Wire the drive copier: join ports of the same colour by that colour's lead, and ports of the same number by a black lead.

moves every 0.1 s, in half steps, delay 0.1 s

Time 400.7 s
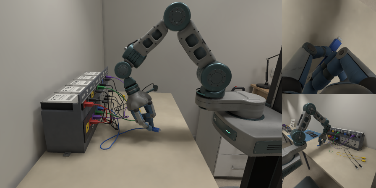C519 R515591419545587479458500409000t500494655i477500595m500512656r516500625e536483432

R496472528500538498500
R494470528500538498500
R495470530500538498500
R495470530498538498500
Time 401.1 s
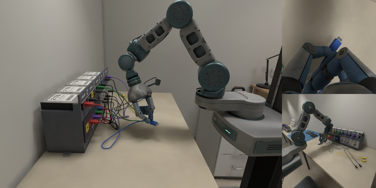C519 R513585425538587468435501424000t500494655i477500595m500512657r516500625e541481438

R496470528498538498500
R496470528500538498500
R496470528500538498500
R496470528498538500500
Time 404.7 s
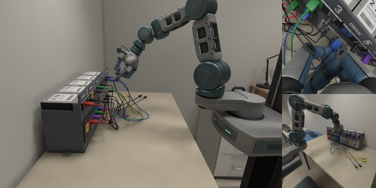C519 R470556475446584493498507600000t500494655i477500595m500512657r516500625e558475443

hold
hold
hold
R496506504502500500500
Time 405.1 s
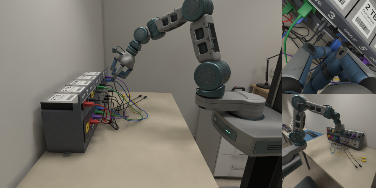C519 R467557475445583494499506600000t500494655i477500595m500512657r516500625e557475443

R492512505506500499500
R488514505
R488512505
hold
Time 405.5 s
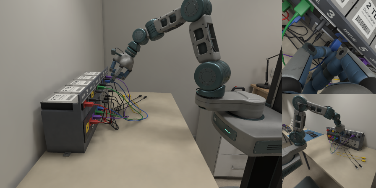C519 R466559476446584496499504600000t500494655i477500595m500512657r516500625e555476443

hold
R498500500
hold
hold
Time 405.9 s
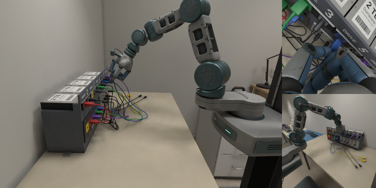C519 R465560477446584496499504600000t500494655i477500595m500512657r516500625e554476444

hold
R496498500
R494498499
R488498499
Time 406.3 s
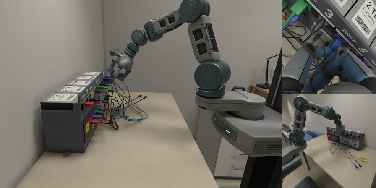C519 R465559477446584496499504600000t500494655i477500595m500512657r516500625e554476444

R482498496
R476498494
R472500494
R472502494
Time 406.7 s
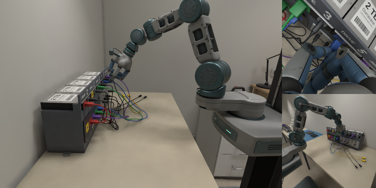C519 R464559477447585497500504600000t500494655i477500595m500512657r516500625e553477444

hold
hold
R472504494
hold
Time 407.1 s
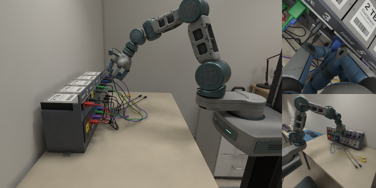C519 R464559477447585497500504600000t500494655i477500595m500513657r516500625e553477444

R473504492
hold
R472504494
hold
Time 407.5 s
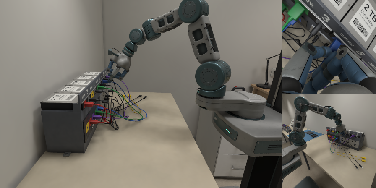C519 R463559476446584497500503600000t500494655i477500595m500513656r516500625e553477444

hold
hold
R494504497t500509495i500500501m500487493r502500497
R506504501
R510504501
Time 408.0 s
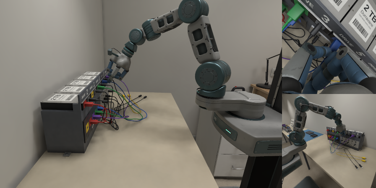C519 R463559476446584497500503600000t500494655i477500595m500513656r516500625e554476443

hold
hold
R504502502t500505497i499500501m500492496
Rt500498500m500501500
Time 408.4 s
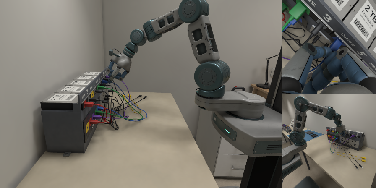C519 R463559476445584497499503600000t500494655i478500595m500513657r516500625e554476444

hold
Rt500498500
Rt500498500m500502501r502500498
R500500498t500497501m500502501
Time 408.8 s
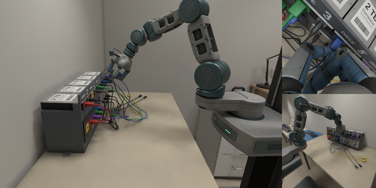C519 R464559477446584497499503600002t500493655i477500595m500513657r516500625e554476444

Rt500497501m500502501
Rt500497501
Rt500497501
Rt500497501
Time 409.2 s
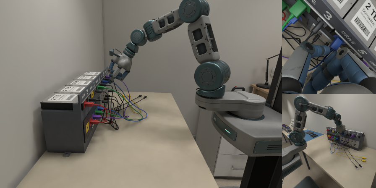C519 R464559477446584497499503600008t500488656i477500595m500515657r516500625e554476444

Rt500497501
Rt500497501
Rt500497501
hold
R510490501i499500503r504500495
R534470505
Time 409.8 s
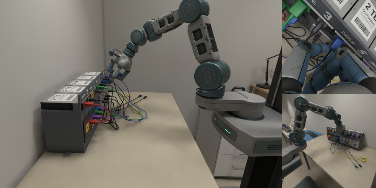C519 R465559477446584496499503600012t500484657i477500595m500515657r516500625e555476443

R553460515500506500500
R557474537500518498500
R550496553500530496500
R541510562501538494500
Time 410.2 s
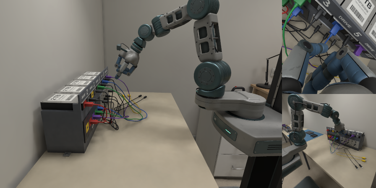C519 R476554484446584503511503599012t500484658i477500595m500515658r516500625e562473440

R537512563503540494500
R535514563503538494500
R535518563502538496500
R530522565502540496500
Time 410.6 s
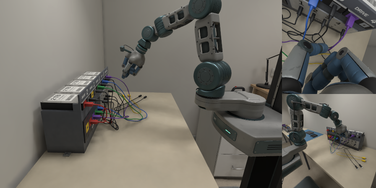C519 R484557498452586519539502592012t500484658i477500595m500515658r516500625e563473440

R519530560500540496500
R501548556500540496500
R487562555500540498500
R480570550502538500500
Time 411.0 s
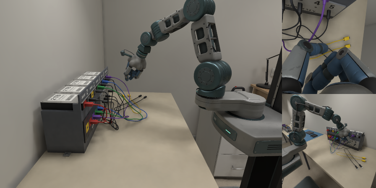C519 R485566511462587531564501577012t500484658i477500595m500515658r516500625e556476446

R478572550502538500500
R478572550502540500500
R477572552502540500500
R478570550502538500500
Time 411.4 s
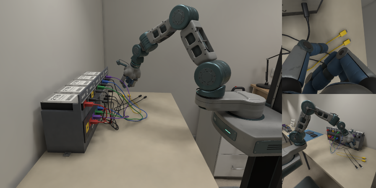C519 R481582522473587541583500555012t500484658i477500595m500515658r516500625e543486454

R480564544500534500500
R485550535500526500500
R490532523502518500500
R495514510
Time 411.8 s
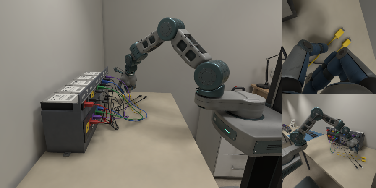C519 R478592530482587546593500537012t500484658i477500595m500515658r516500625e534496460

hold
hold
hold
R492514519500504502500
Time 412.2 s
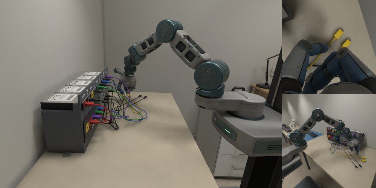C519 R478593530482587546593500537012t500484658i477500595m500515658r516500625e534496460

R487528539500508502500
R488540547500508500500
R491538539500506500500
R494534526
